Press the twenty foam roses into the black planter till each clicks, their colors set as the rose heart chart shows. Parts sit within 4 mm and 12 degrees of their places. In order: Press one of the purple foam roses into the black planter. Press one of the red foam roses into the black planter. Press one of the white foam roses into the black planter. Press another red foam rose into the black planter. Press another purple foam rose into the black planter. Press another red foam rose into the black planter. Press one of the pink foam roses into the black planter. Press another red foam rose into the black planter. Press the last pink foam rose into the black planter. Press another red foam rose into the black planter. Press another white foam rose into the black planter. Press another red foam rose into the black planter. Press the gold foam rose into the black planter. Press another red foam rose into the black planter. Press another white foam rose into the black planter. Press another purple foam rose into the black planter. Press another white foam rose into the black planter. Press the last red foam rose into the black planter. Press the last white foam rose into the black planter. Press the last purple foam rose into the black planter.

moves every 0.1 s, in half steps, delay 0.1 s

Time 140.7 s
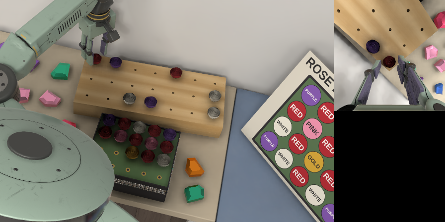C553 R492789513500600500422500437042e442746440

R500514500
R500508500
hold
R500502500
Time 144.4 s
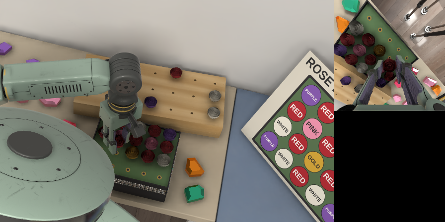C553 R511781437500600500417500444031e424734419

R500530500
R498532499502500501500
R498528499
R498526499
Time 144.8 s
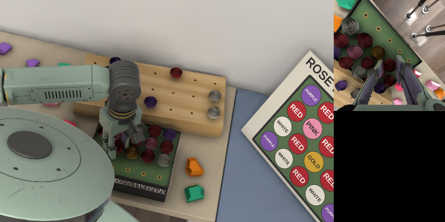C553 R511786437500600500417500444031e423736420

R500518500
hold
hold
R500504500499500502514
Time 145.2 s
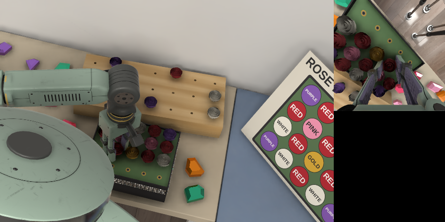C553 R511789437500600501417501444031e423738420

R500502500499500502511
hold
hold
R499498502
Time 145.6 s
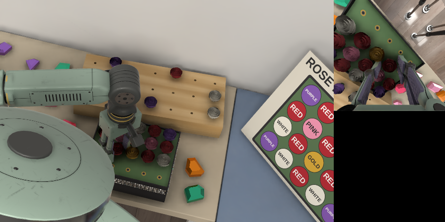C553 R511789437500600500417500444042e423738420

R499494502
R500476500
R500454500
R502440513
